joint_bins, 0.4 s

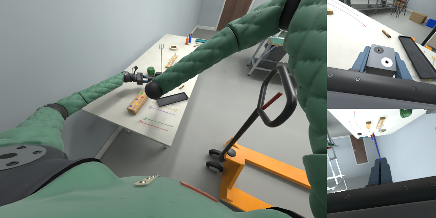R joints 109 4 -122 120 -156 93 -55, 700 163 271, 96 7 -28, -9 99 -6, 2. L joints 41 52 -50 86 137 -44 99, 868 295 94, 36 -90 -25, -93 -37 2, 48. Torso joints 717. Camera 138 23 670, 61 14 -78, 22 -97 0

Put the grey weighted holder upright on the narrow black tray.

128 127 128 126 126 131 130 1 134 122 127 126 137 76 123 83 128
